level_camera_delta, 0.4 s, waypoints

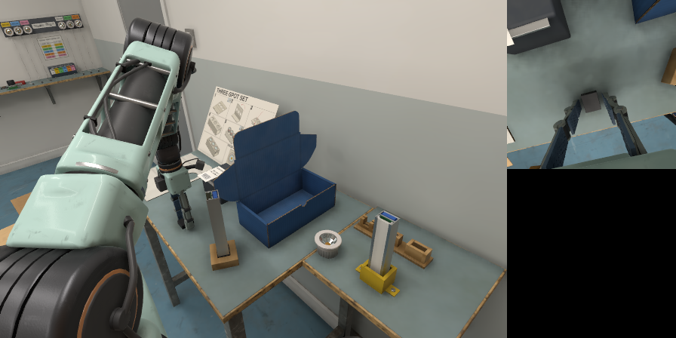R -268 577 718, 0 100 -1, 60 0 -80, 50. Base. Camera 602, -5 51 86, 100 9 0

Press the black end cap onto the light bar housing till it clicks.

R500500500500500499461
